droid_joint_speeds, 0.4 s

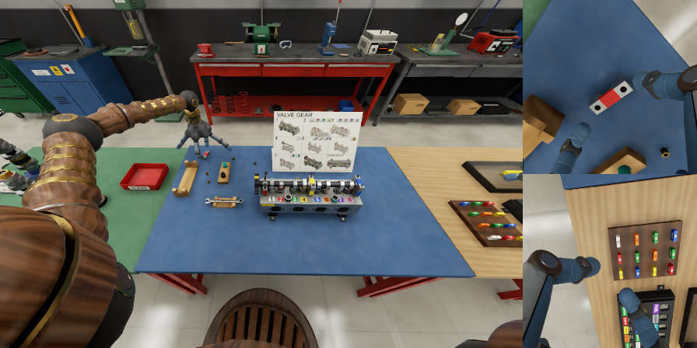R joints 93 107 -95 83 107 -87 30, 500 -795 257, 0 0 -100, 74 -67 0, 39, tips 0 -29 179, 145 0 158, 0 29 178, -140 0 163. L joints 50 90 -103 71 94 -78 -153, 793 457 49, 0 0 -100, 99 12 0, 80, tips 0 50 178, 144 0 159, 0 -50 179, -146 0 157. Torso joints 267. Base. Head 10 48. Camera 113 12 689, 65 12 -75, 18 -98 0

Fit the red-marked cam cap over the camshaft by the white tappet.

[0.00, 0.00, 0.00, 0.00, 0.00, 0.00, 0.00, 0.80, 0.000, 0.000, 0.000, 0.000, 0.000, 0.000, 0.000, 0.000, 0.000, 0.000, 0.000, 0.000, -0.01, -0.04, -0.06, -0.02, -0.02, 0.07, 0.00, 0.59, 0.000, 0.000, 0.000, 0.000, 0.000, 0.000, 0.000, 0.000, 0.000, 0.000, 0.000, 0.000, 0.001, 0.000, 0.000, 0.000, 0.00, 0.00]
